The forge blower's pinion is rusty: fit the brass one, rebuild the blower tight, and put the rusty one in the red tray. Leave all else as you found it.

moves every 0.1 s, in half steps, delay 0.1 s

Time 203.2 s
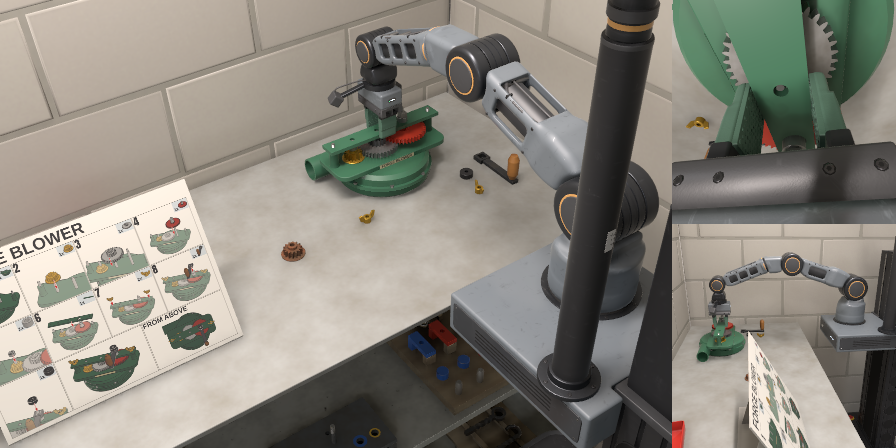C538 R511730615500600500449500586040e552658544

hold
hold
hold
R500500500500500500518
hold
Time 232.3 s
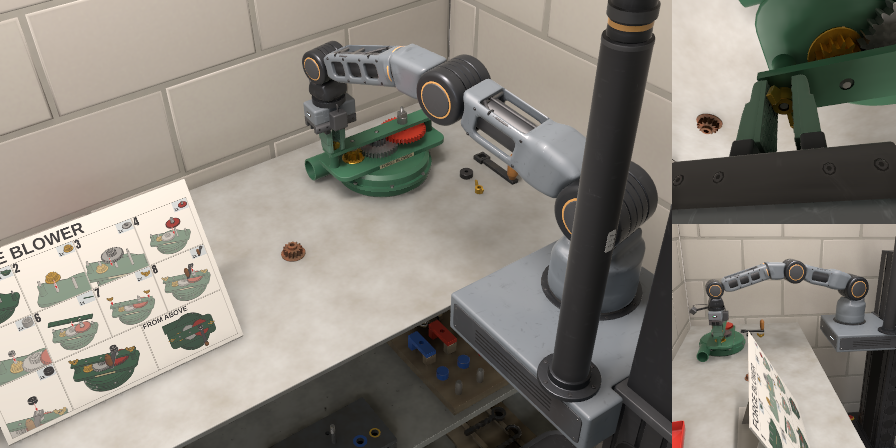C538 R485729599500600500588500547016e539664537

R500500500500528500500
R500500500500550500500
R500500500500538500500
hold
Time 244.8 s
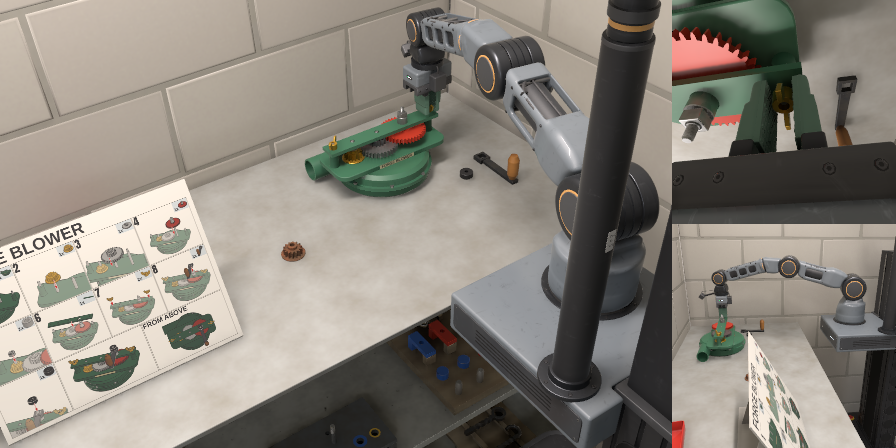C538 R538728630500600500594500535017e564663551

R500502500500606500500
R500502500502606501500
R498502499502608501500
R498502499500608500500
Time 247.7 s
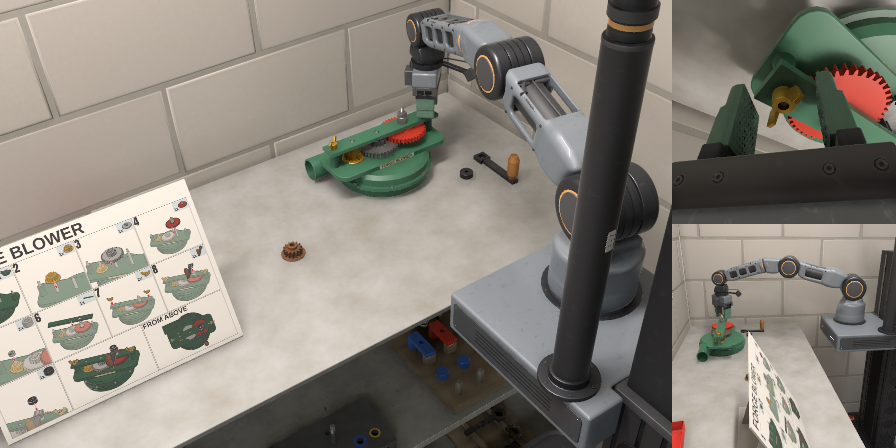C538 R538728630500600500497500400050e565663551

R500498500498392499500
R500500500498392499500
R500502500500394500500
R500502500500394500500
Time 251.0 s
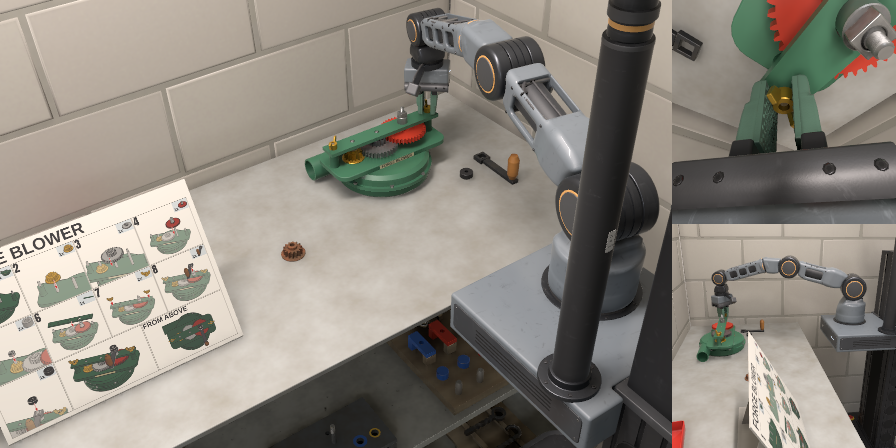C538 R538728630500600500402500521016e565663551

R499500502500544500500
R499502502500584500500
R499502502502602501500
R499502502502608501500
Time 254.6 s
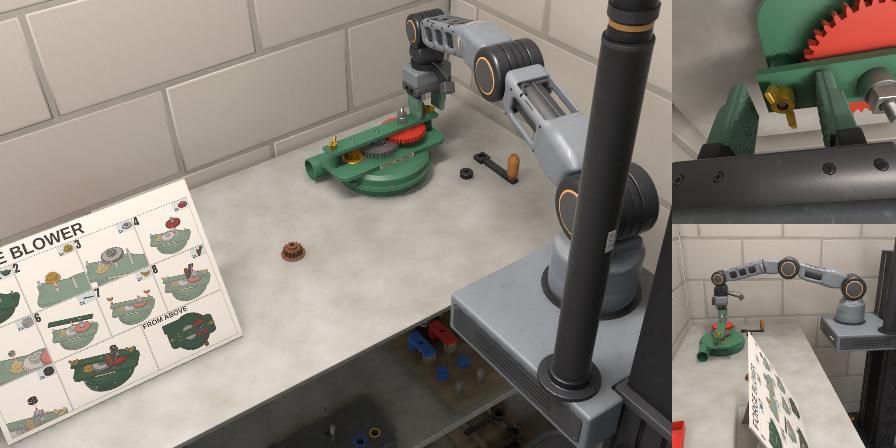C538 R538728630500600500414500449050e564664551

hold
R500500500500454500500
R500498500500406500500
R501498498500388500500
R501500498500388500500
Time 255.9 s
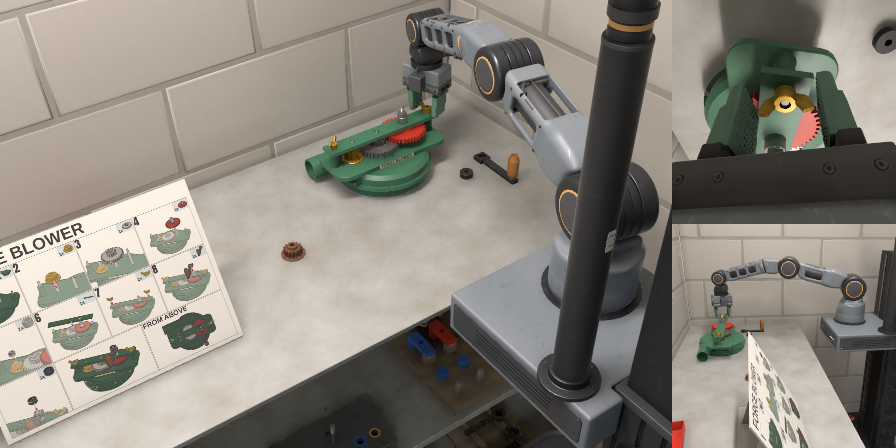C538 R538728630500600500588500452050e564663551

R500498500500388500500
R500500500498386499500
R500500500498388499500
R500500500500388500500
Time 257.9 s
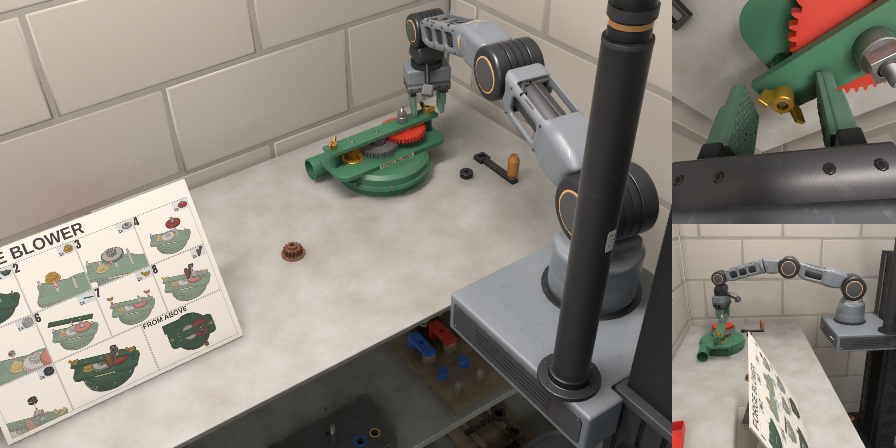C538 R538728630500600500401500490050e564663551

R500500500500500500460
R500500500500500500460
hold
hold
R500500500500500500460
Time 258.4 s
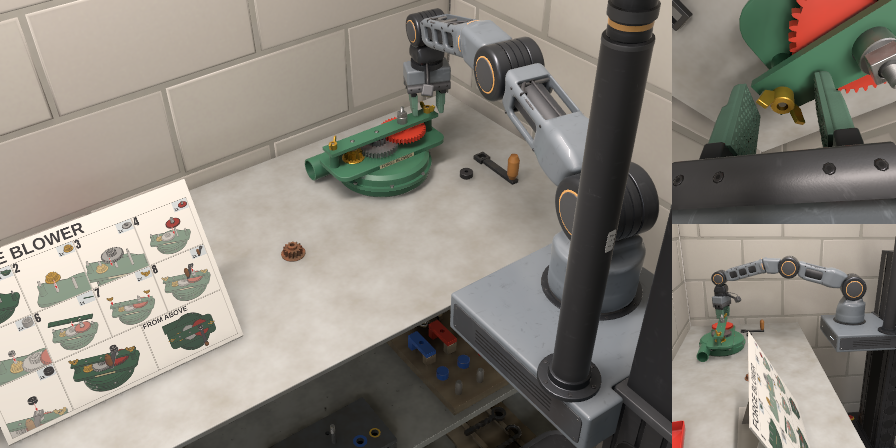C538 R538728630500600500401500489038e564663551

R500500500500500500466
hold
hold
hold
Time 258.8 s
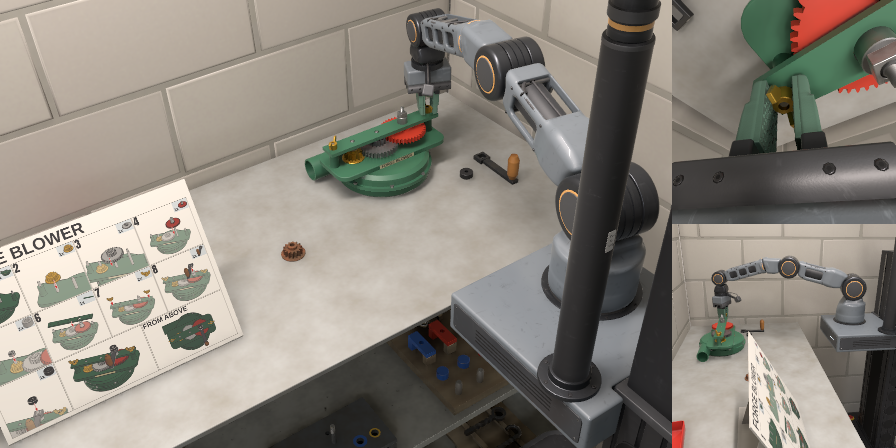C538 R538728630500600500401500489016e565663551

R500500500500508500500
R500500500500548500500
R500502500500590500500
R499502502502608501500
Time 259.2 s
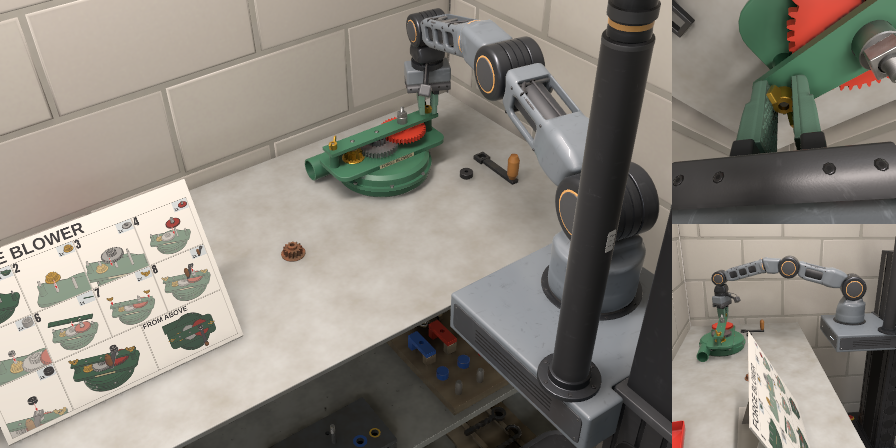C538 R538728630500600500401500513016e565663551

R499502502502612501500
R499502502502612501500
R500502500500614500500
R498502499500614500500
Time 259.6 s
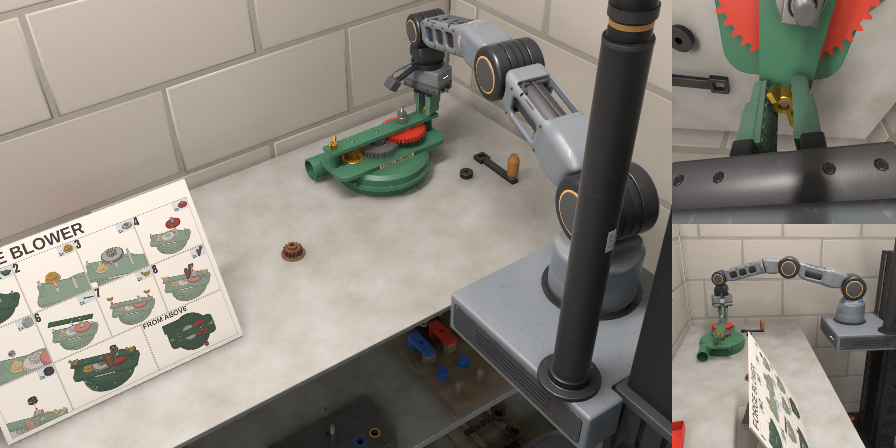C538 R538728630500600500442500581016e565664551

R498502499502614501500
R498502499503612499500
R500502500500612500500
R500502500500612500500
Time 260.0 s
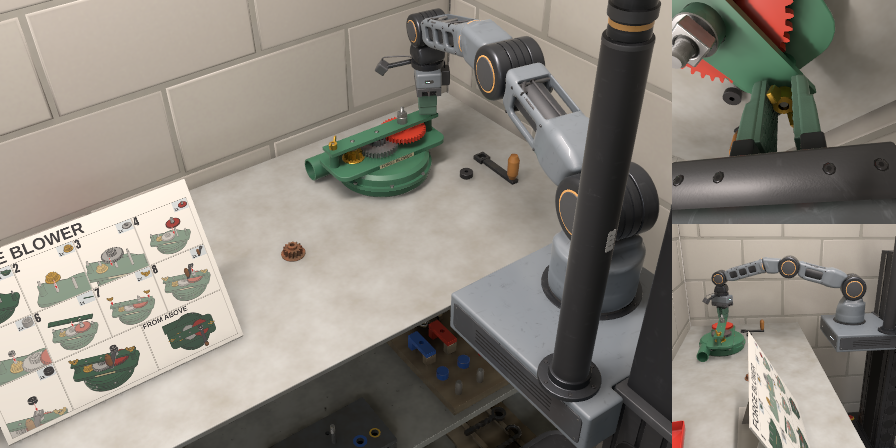C538 R538728630500600500522500598016e564663551

R500502500500614500500
R500502500500614500500
R498502499500612500500
R498502499500612500500
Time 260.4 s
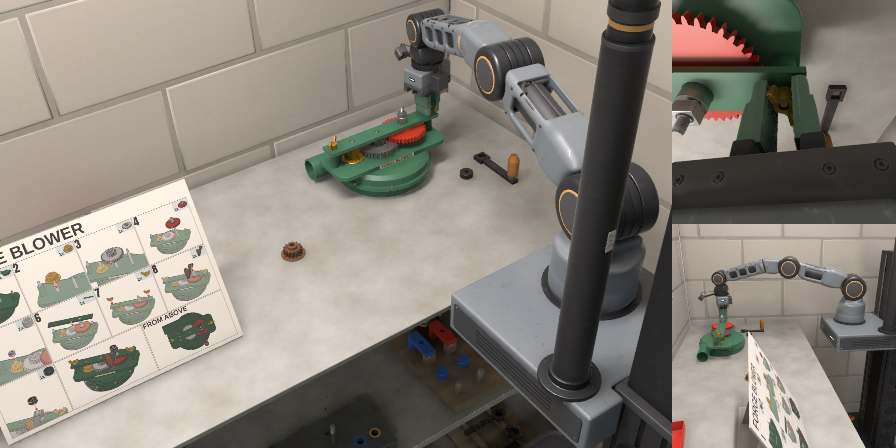C538 R538728630500600500587500549016e564664551

R498502499502612501500
R498502499502614501500
R500502500500614500500
R500502500500612500500
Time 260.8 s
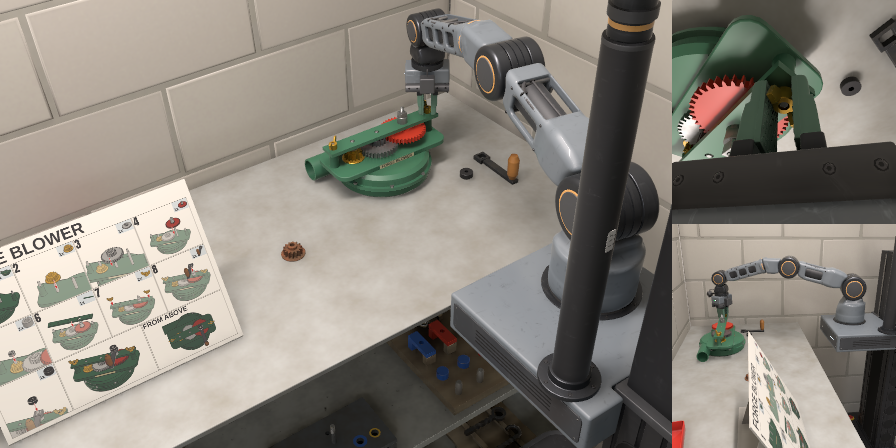C538 R538728630500600500595500468016e565664551

R500502500500612500500
R498502499500614500500
R498502499500614500500
R498502499500614500500
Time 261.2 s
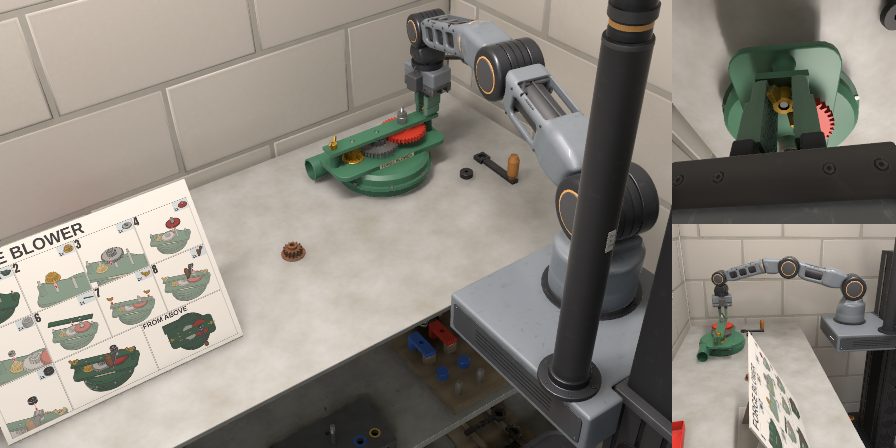C538 R538728630500600500540500409016e565664551

R498502499501614498500
R498502499501612498500
R498502499501612498500
R500502500500614500500
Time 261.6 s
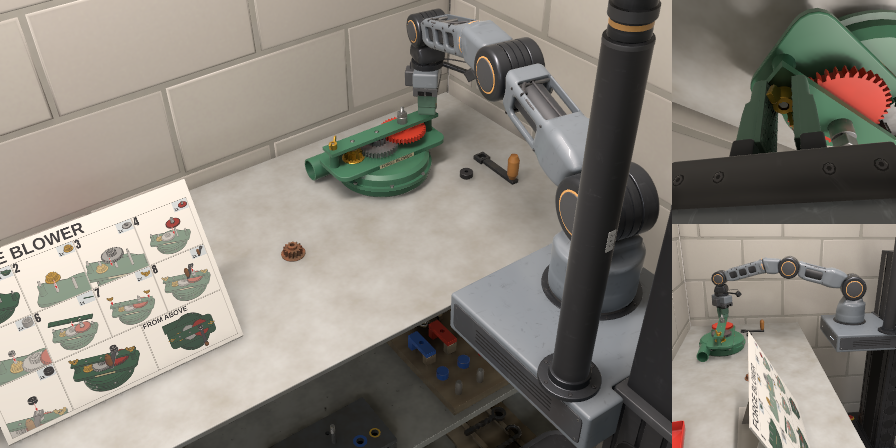C538 R538729630500600500460499408016e565664551

R499502502501606498534
R499502502501566498500
hold
R497502501502504501500
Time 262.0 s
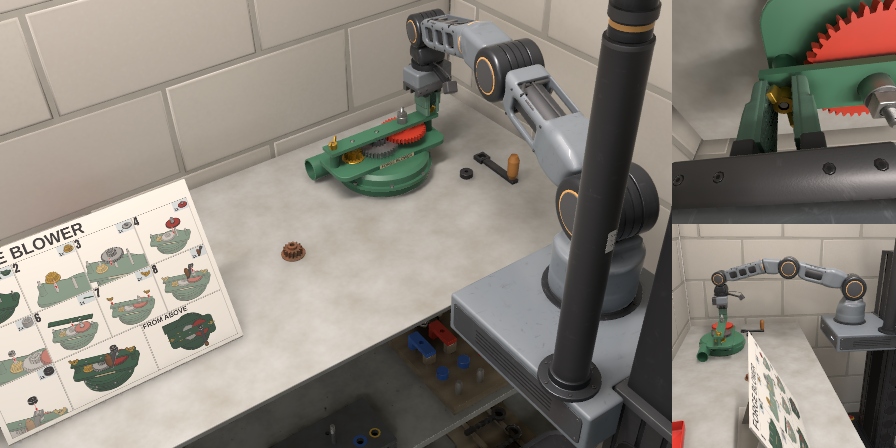C538 R538729630500600500414500448016e564664552

hold
R500498500
hold
hold
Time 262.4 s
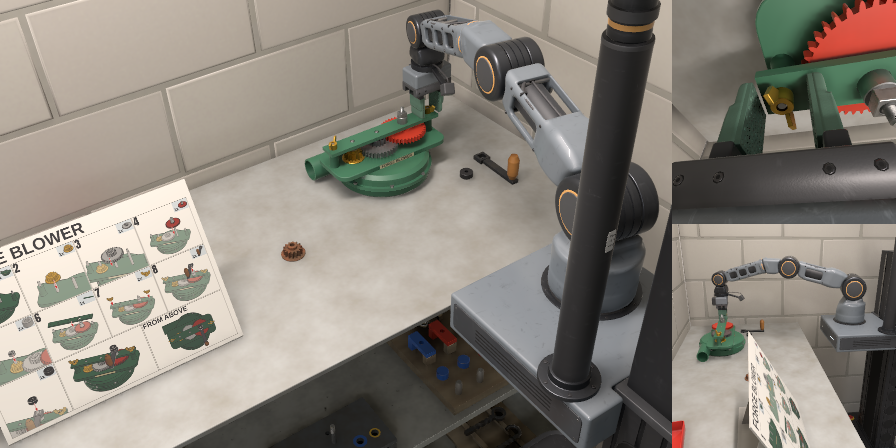C538 R538729630499600500414500449046e565663551

hold
hold
R500498500500458500500
R500498500498414499500
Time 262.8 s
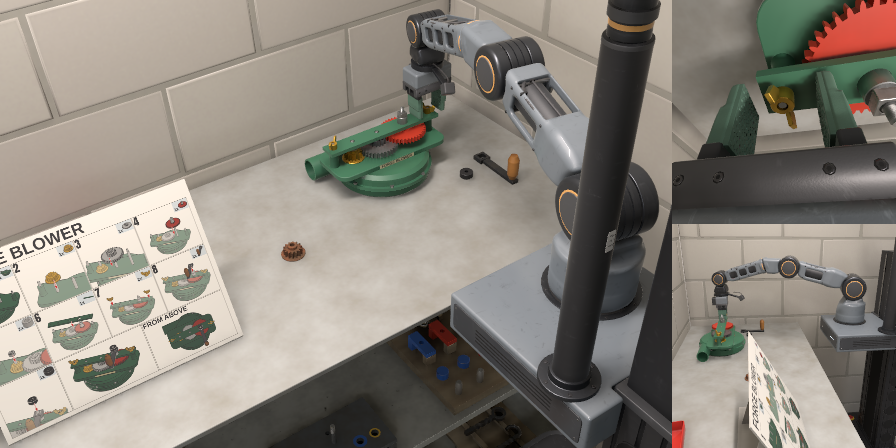C538 R538729630500600500421500439050e565663551

R500498500498396499500
R500502500500396500500
R500502500500396500500
R500500500500396500500
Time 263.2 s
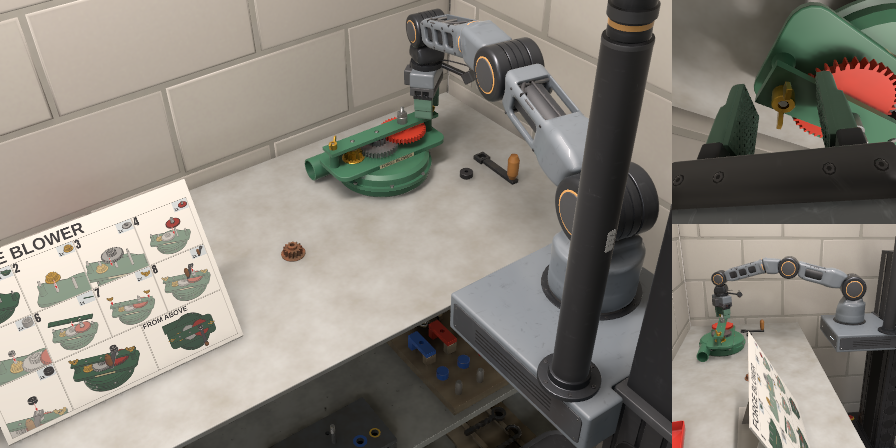C538 R538729630500600500485500401050e564664551

R500500500500396500500
R500500500500396500500
R500500500500396500500
R500500500500394500500
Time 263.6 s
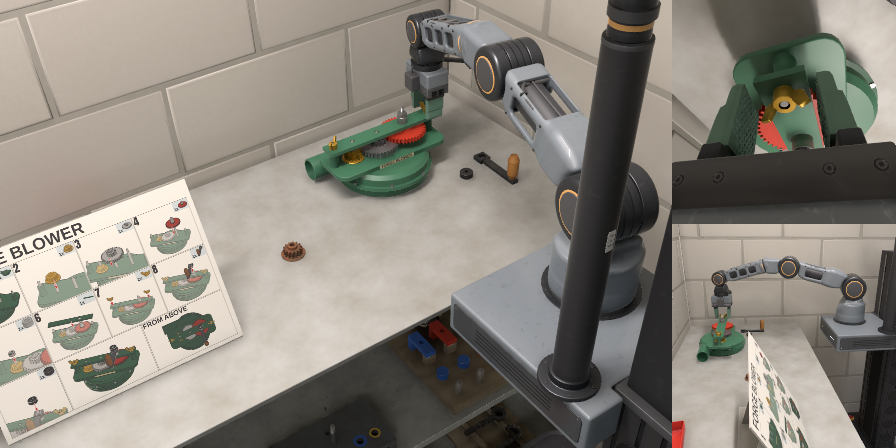C538 R538729630500600500558500419050e564663551

R500500500498394499500
R500498500498396499500
R500500500500396500500
R501500498500404500500
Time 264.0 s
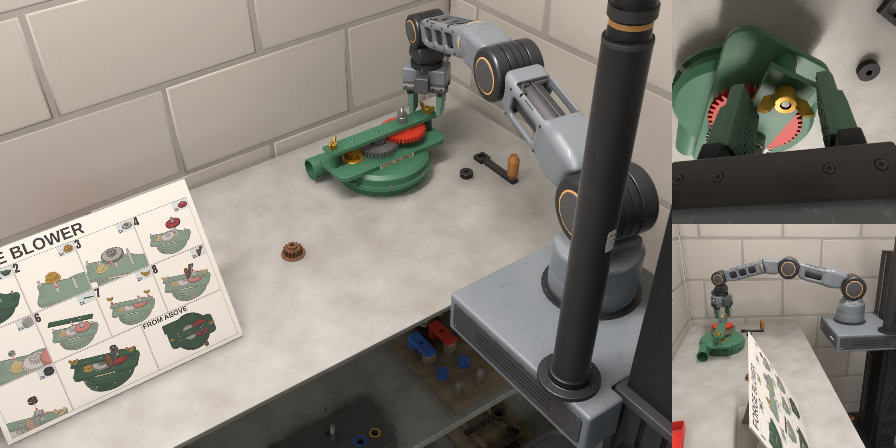C538 R538729630500600500599500483050e564664551

R503500499500440500500
R500500500500476500500
hold
R500500500500500500460
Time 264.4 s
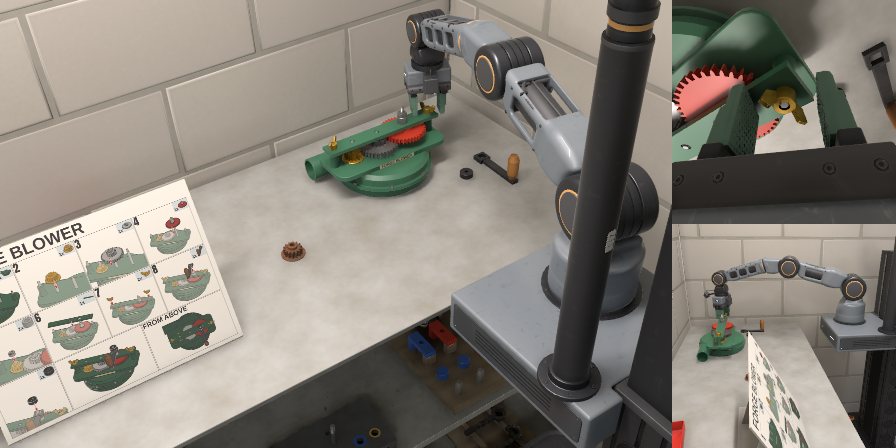C538 R538729630500600500599500511050e564663551

R500500500500502500460
R500500500500502500460
hold
R500498500500500500460
R500500500500500500464
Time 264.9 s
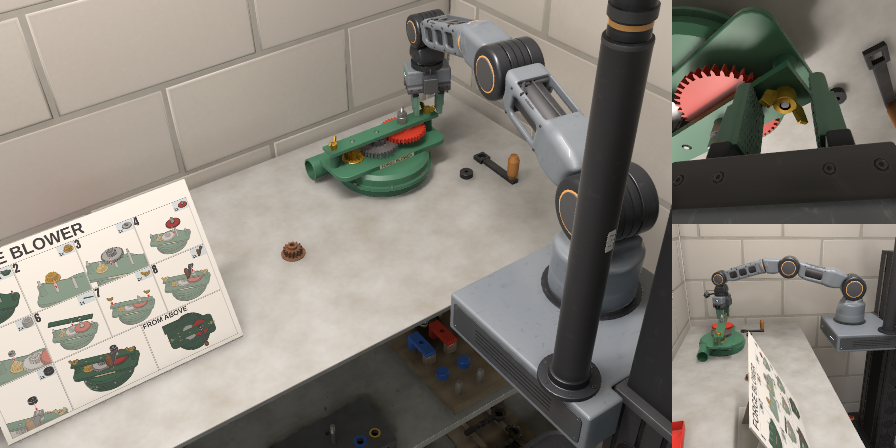C538 R538729630500600500600500510032e565663551

hold
hold
R499500502500504500500
R499500502500528500500
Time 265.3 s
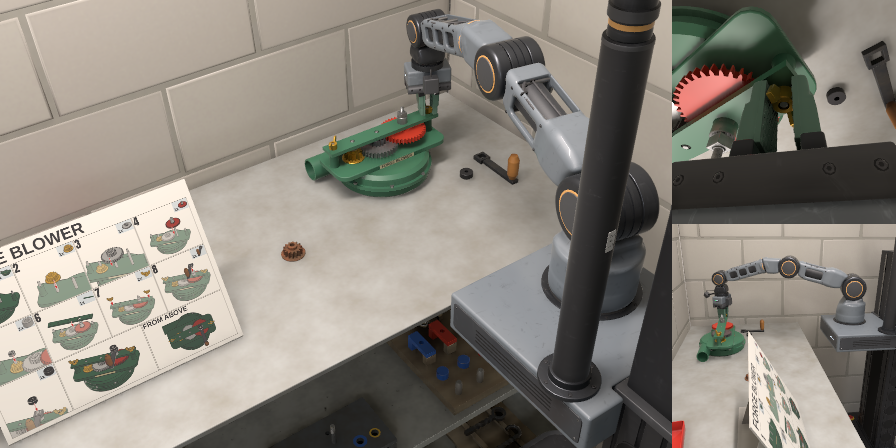C538 R538729630500600500600500510016e565663551

R499500502500550500500
R499500502500540500500
hold
hold
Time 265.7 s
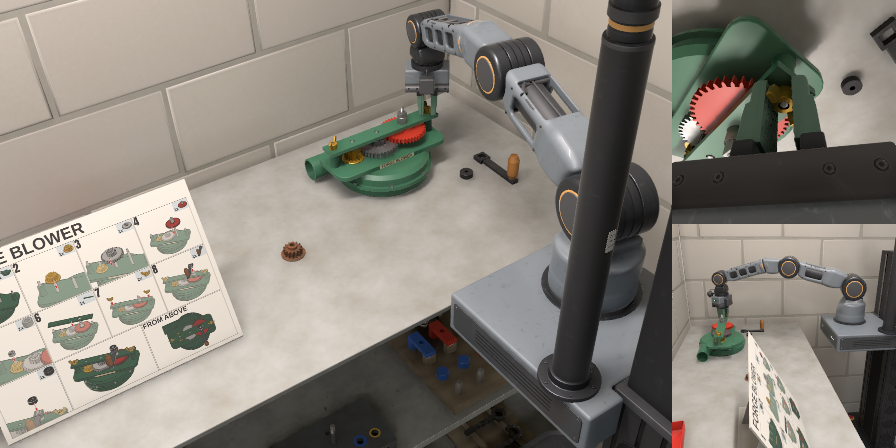C538 R538729630500600500599500485016e564663551

hold
R499500502500516500500
R499500502500532500500
R499500502500538500500
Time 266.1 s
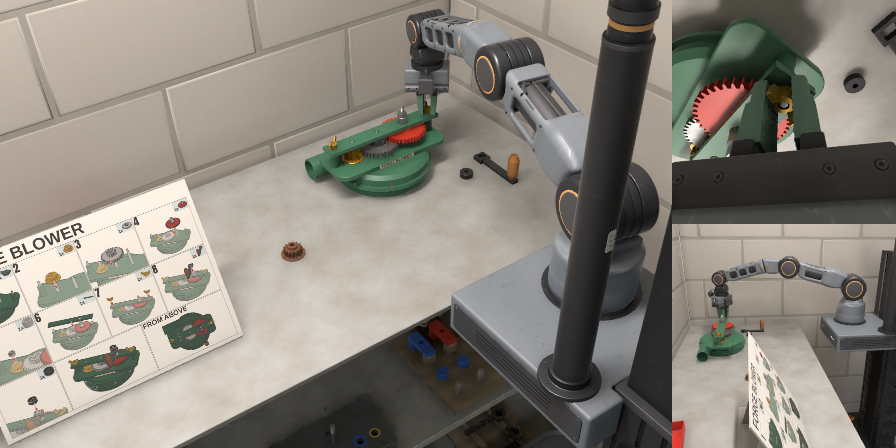C538 R538729630500600500597500477016e564663551

R499500502500538500500
R499500502500538500500
R499500502500540500500
R499500502500540500500
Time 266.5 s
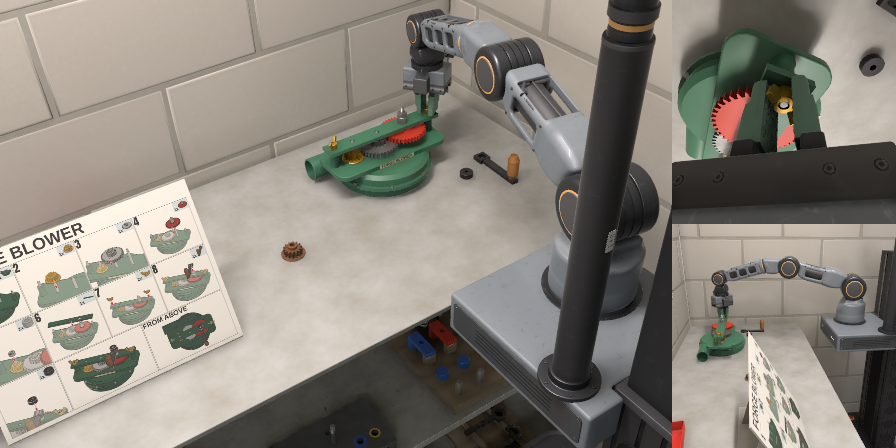C538 R538729630500600500587500451016e564664551

R499500502500538500500
R499500502500538500500
R499500502500540500500
R499500502500540500500
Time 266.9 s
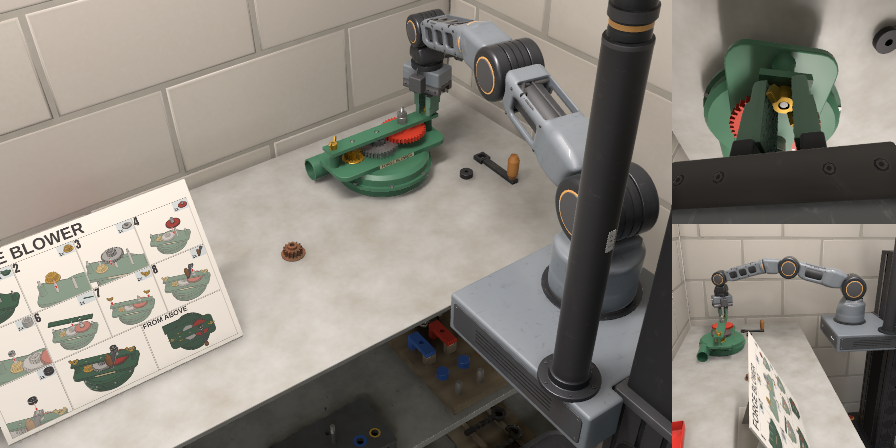C538 R538729630500600500571500429016e564664551

R499500502500540500500
R500500500500540500500
R500500500502540501500
R500500500500532500500
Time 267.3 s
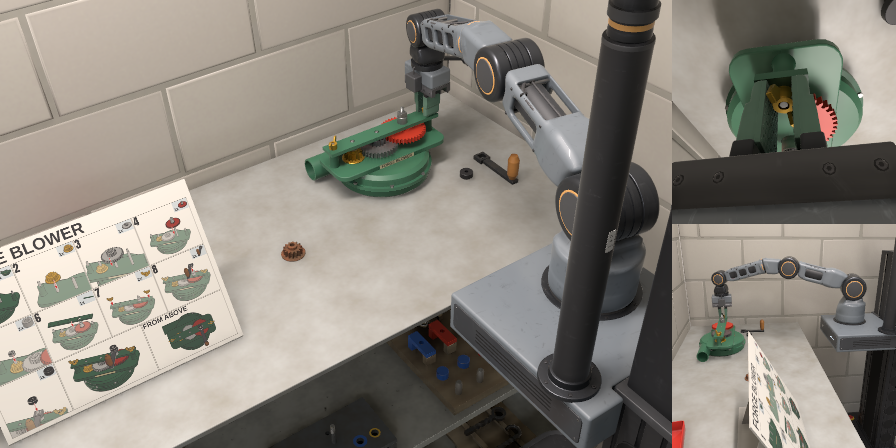C538 R538729630500600500549500413016e565663551

R500500500500498500500
hold
hold
hold
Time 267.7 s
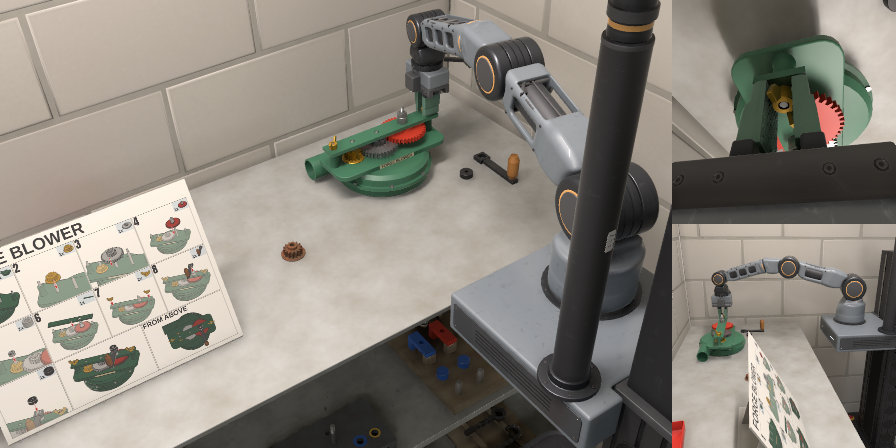C538 R538729630500600500546500411016e565663551

hold
R500500500500498500520
hold
hold
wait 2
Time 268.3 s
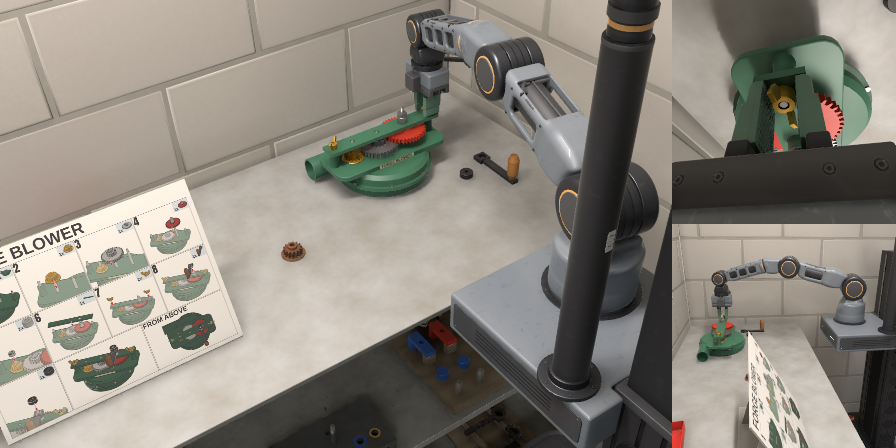C538 R538729630500600500547500412030e565663551

hold
hold
R500482500
R501460498
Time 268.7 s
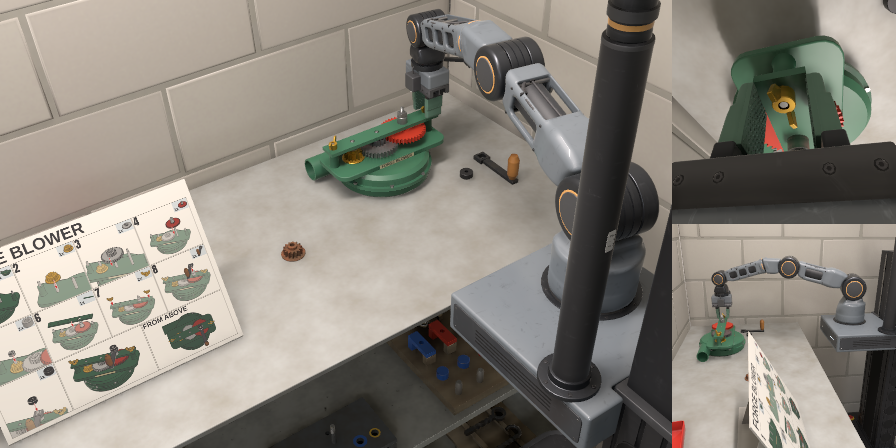C538 R538728630500600500547500412036e565663551

R509450496500486500500
R524456491500468500510
R541478485500442500500
R559502479500418500500
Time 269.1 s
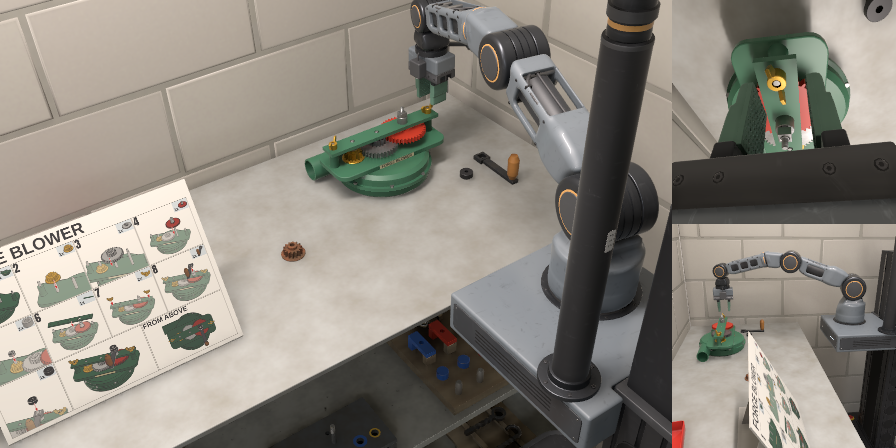C538 R543719628500600500566500425036e567654549

R568524475498404499500
R571536475498398499500
R569550474500398500500
R570560472500398500500
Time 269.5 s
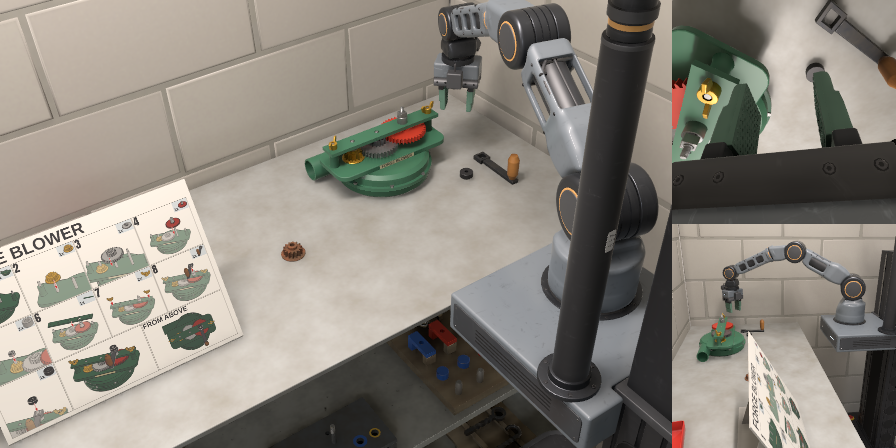C538 R557727623500600500599500488046e574645546

R565572476500406500500
R556578480501420498500
R537572485499444497500
R520556491498468499500
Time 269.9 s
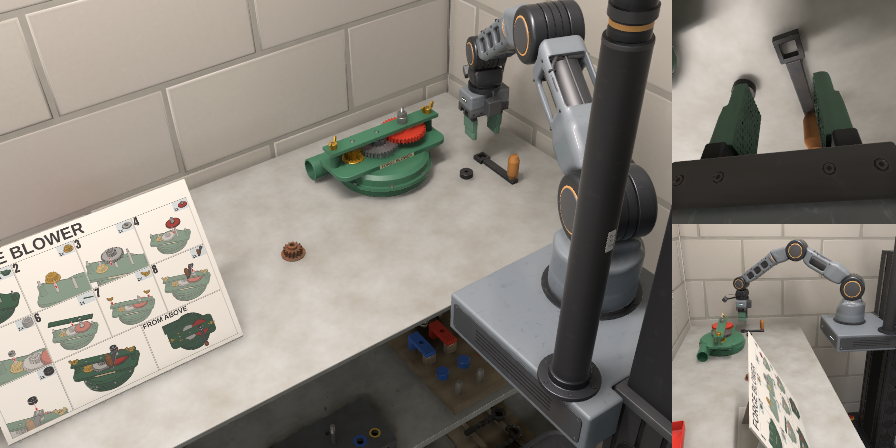C538 R569742618500600500589500545046e579646548

R508534498500486500500
R503514499
hold
hold
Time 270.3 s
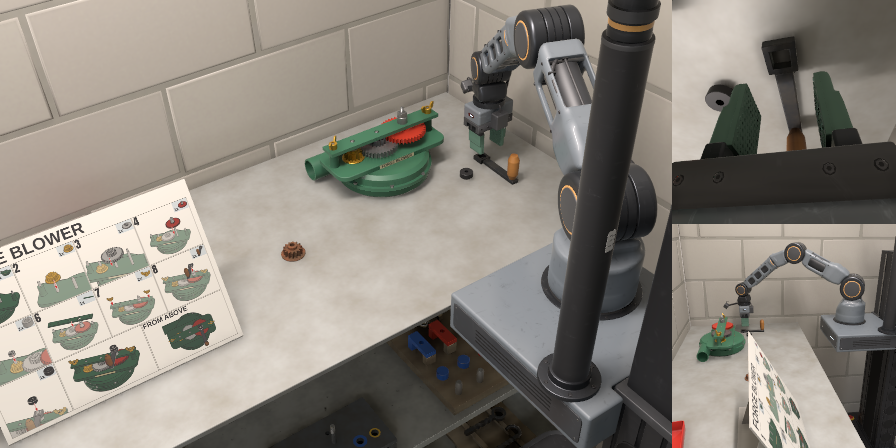C538 R570747618500600500586500551046e579648549

R495514509500502500500
R492530518500504500500
R491540515
R494538510500502500500
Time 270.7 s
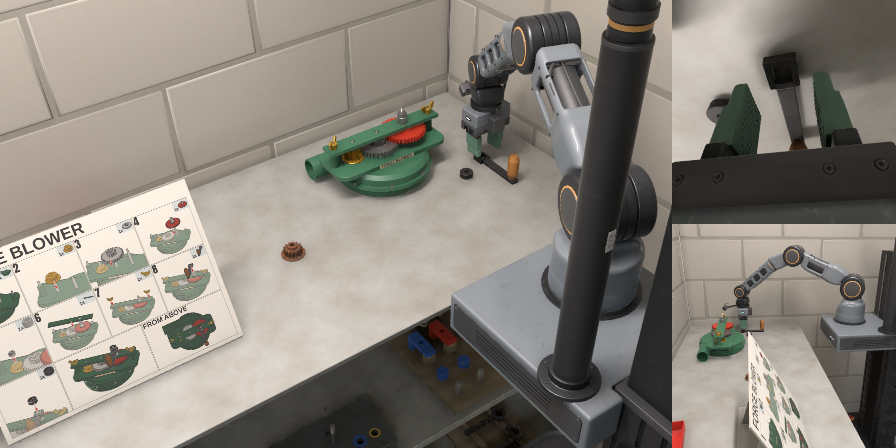C538 R569752620500600500587500549046e578654551

R497532505
R499522502
R500512500
hold
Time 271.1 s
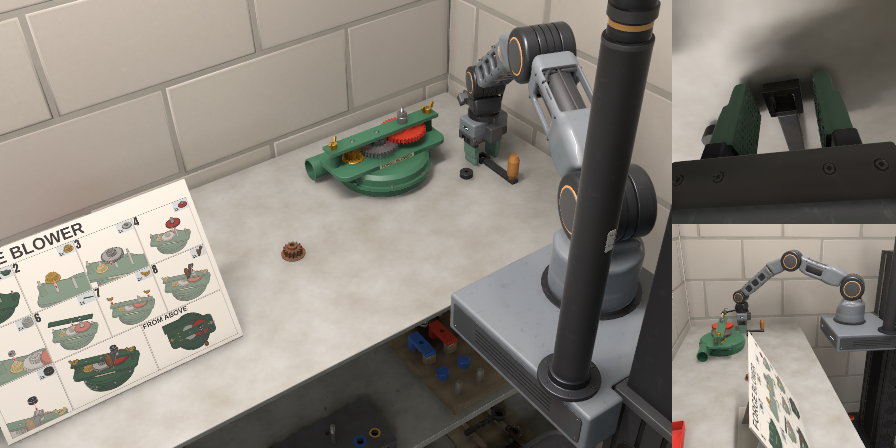C538 R569757621500600500587500548046e578658553

R500500500
R500500500500500500460
R500500500500500500460
R500500500500500500460
hold
R500500500500500500460
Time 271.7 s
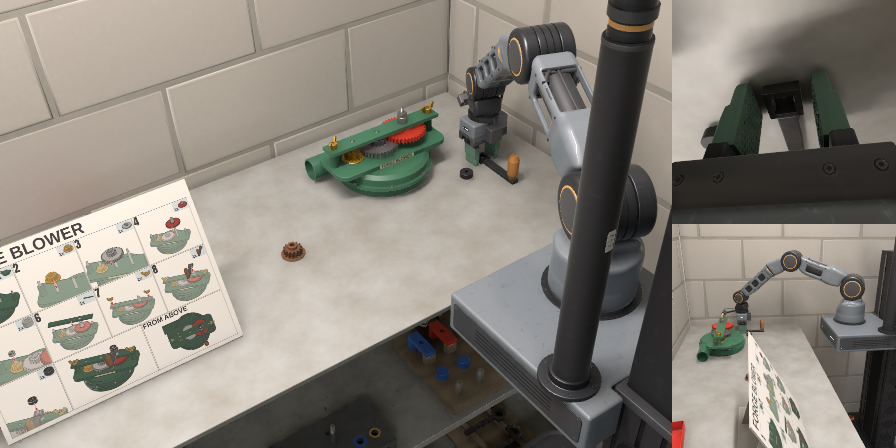C538 R569757621500600500587500548034e578658553

R500498500500500500466
hold
hold
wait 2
R497478498
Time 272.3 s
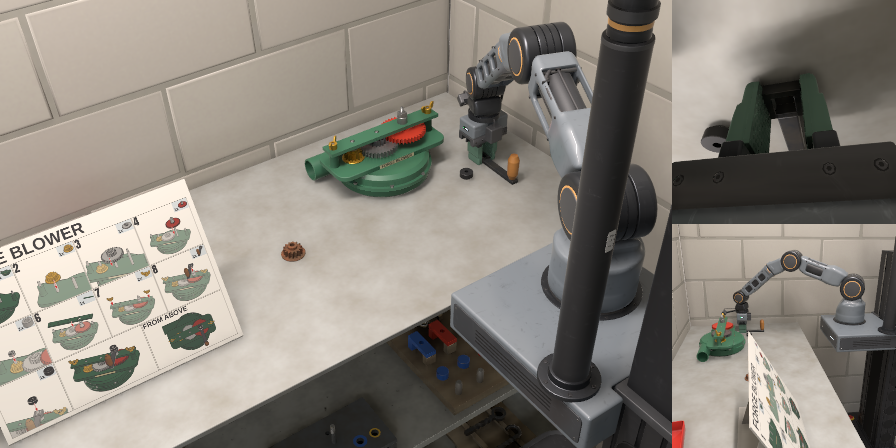C538 R569757621500600500587500548027e578658553

R489454498
R472430500
R451416501
R434412501
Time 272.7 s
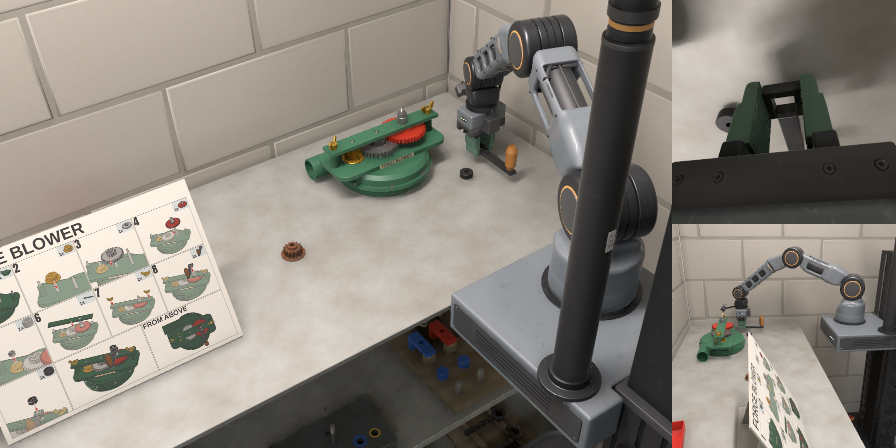C538 R564746621500600501587500548027e576650549

R427416501
R423420501
R418424500
R414428500
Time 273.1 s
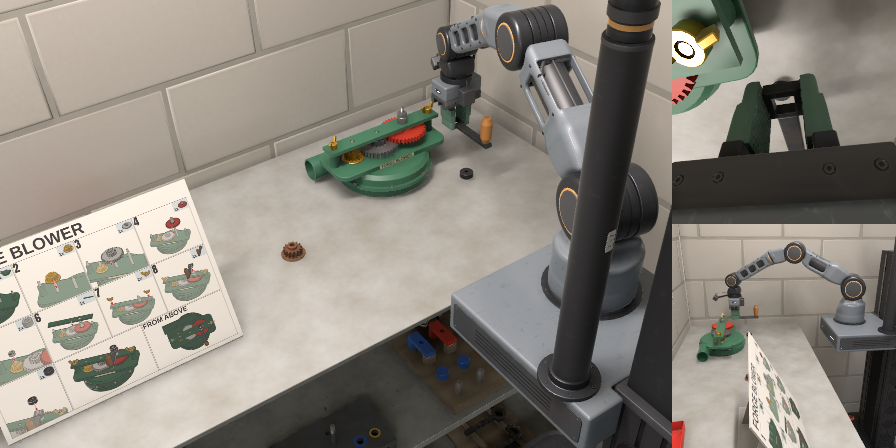C538 R548729621500600500587500548027e569647545

R411432501
R410446502
R416466501
R439494501
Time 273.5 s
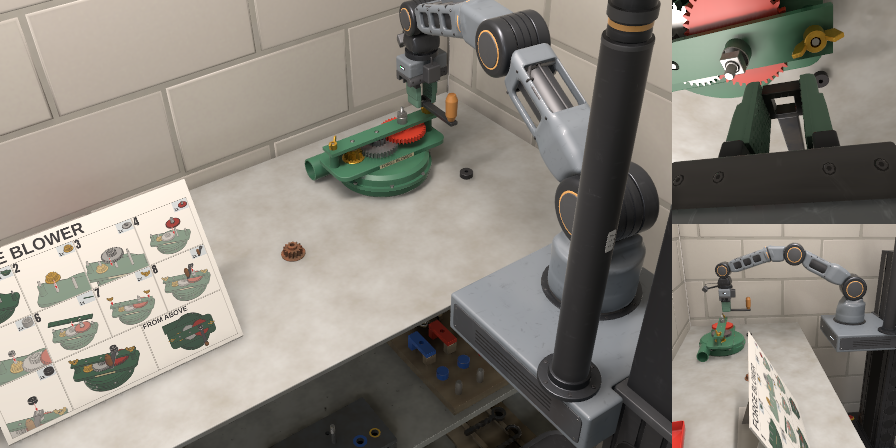C538 R529716622500600500587500549027e560652545

R468518499500498500500
R490528501
R498526499
R501514498
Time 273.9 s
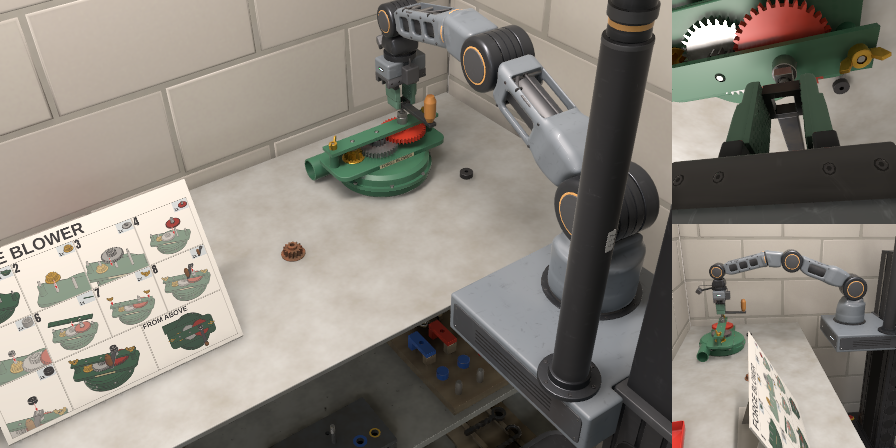C538 R523719622500600500587500549027e558656546

hold
hold
R500504500496500491500
R497508501491500483500
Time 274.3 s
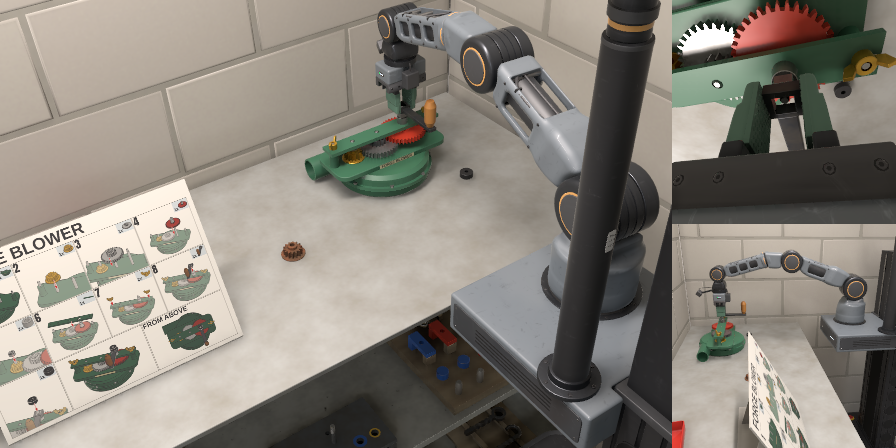C538 R523720622501600500587499549027e557658546

R497510501492500482500
R500506500495500485500
R501502498
R501502498
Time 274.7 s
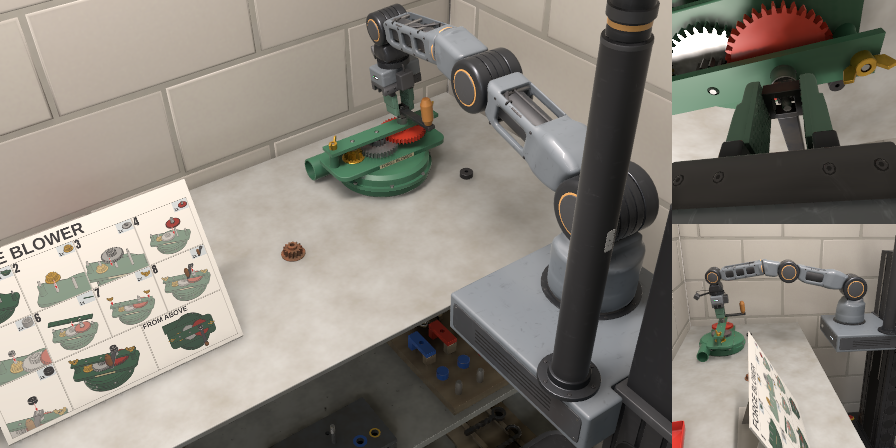C538 R523722622512599496586492550027e554670549

R504500498
R507500497
R508500498
hold
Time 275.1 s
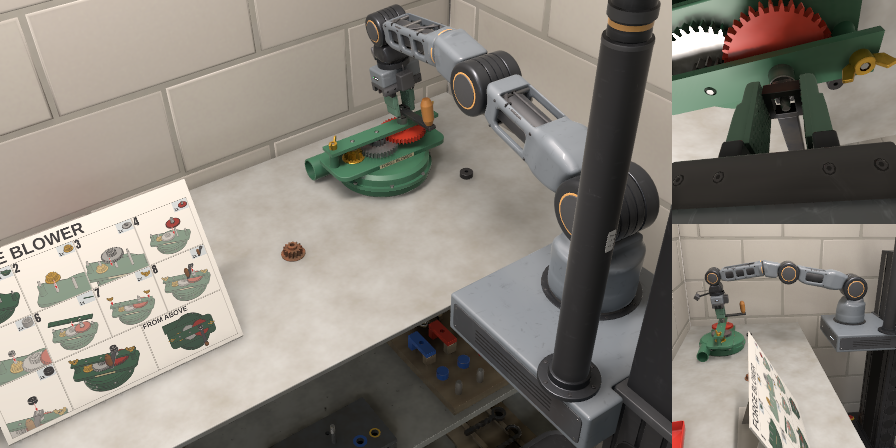C538 R523722622512599496586492550027e555667548

R505500499501500503500
R505502499500500507500
R505502499501500510500
R504502498503500511500
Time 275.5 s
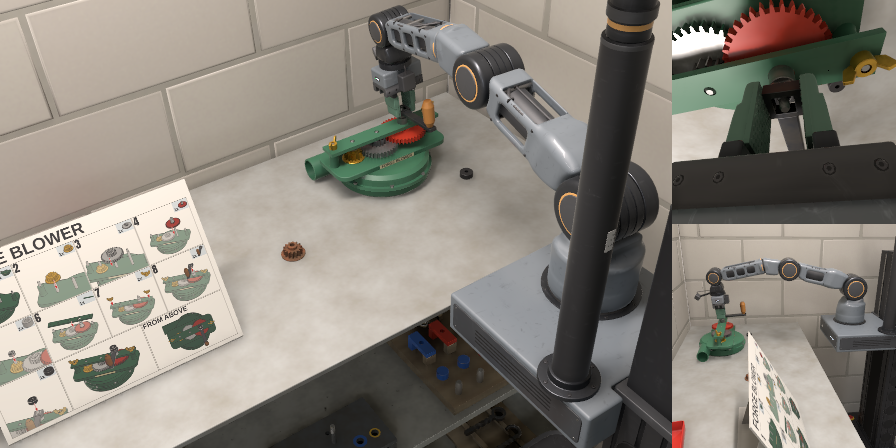C538 R523723622507600497587495550027e556662547

R501502498502500508500
R500502500500500507500
hold
R500498500
